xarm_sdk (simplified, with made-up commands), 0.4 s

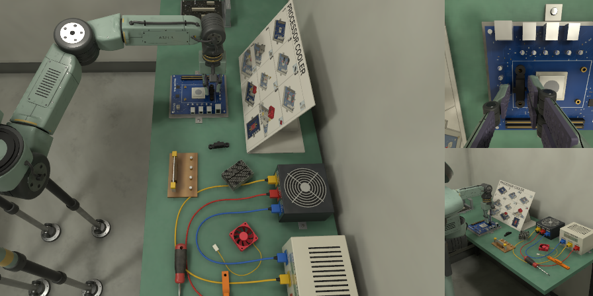R 696 397 851, 0 0 -100, -100 1 0, 24. Camera 668 -338 1745, 5 48 -87, 100 -4 3
arm.set_servo_cartesian([696.0, 396.7, 851.0, -179.9, -0.3, -90.4])
arm.set_gripper_position(171)

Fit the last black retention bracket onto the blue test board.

arm.set_servo_cartesian([697.1, 370.1, 881.4, -180.0, 0.2, -127.4])
arm.set_gripper_position(239)
